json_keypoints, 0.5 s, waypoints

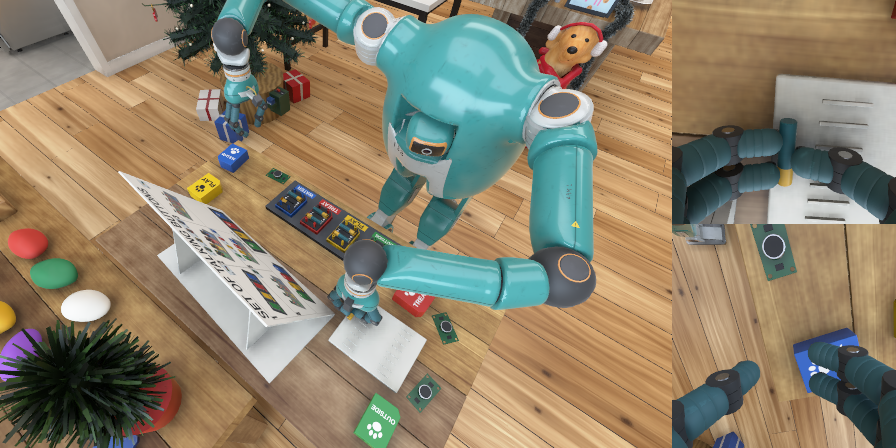R 389 -381 132, 0 1 -100, 100 -1 0, 32, tips 0 -25 145, 12 24 147, -12 25 147. L 531 155 11, 0 0 -100, -16 99 -1, 5, tips 0 13 130, 12 -9 131, -12 -10 131. Base. Camera 757 289 711, -43 -39 -82, -70 71 4
{"right": {"points": [389.4, -381.9, 252.2, 363.4, -381.0, 132.2, 415.5, -381.4, 132.2], "thumb": [0.0, -24.9, 145.1], "index": [11.5, 24.1, 146.8], "middle": [-11.5, 24.6, 146.7]}, "left": {"points": [530.7, 155.4, 130.9, 528.9, 167.3, 10.8, 533.1, 142.4, 11.0], "thumb": [0.0, 12.8, 129.7], "index": [11.5, -9.3, 131.2], "middle": [-11.5, -9.7, 131.0]}, "base": [0.0, 0.0, 0.000]}

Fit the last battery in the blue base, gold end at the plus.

{"right": {"points": [390.5, -382.2, 252.1, 363.5, -381.0, 132.3, 415.8, -381.3, 131.9], "thumb": [0.0, -25.2, 145.2], "index": [11.5, 24.2, 146.9], "middle": [-11.5, 24.4, 146.7]}, "left": {"points": [529.2, 151.2, 142.0, 527.9, 160.5, 22.0, 531.0, 140.7, 22.1], "thumb": [0.0, 7.6, 126.0], "index": [11.5, -5.8, 128.7], "middle": [-11.5, -6.0, 128.5]}, "base": [0.1, -0.1, 0.000]}
